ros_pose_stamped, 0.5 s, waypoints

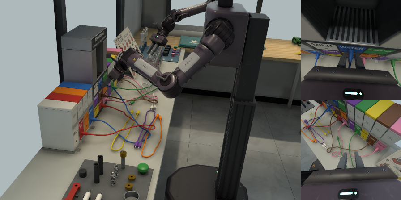R 442 -301 1014, 43 51 -74, 76 -64 0, 24. L 626 87 940, 64 0 -77, 0 -100 0, 24. Base. Camera 183 1608 1620, 11 -89 -44, -99 -15 5
right_pose: {position: {x: 0.4421, y: -0.3012, z: 1.0144}, orientation: {x: -0.847, y: -0.394, z: -0.325, w: 0.151}}
right_gripper: {position: 0.0237}
left_pose: {position: {x: 0.6259, y: 0.0873, z: 0.9396}, orientation: {x: -0.940, y: -0.002, z: -0.341, w: 0.001}}
left_gripper: {position: 0.0243}
base: {forward: 0.0000, left: 0.0000, turn_left: 0.000}

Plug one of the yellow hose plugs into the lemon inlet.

right_pose: {position: {x: 0.4416, y: -0.3013, z: 1.0145}, orientation: {x: -0.847, y: -0.394, z: -0.325, w: 0.151}}
left_pose: {position: {x: 0.5515, y: 0.0844, z: 1.0073}, orientation: {x: -0.933, y: 0.112, z: -0.340, w: -0.041}}
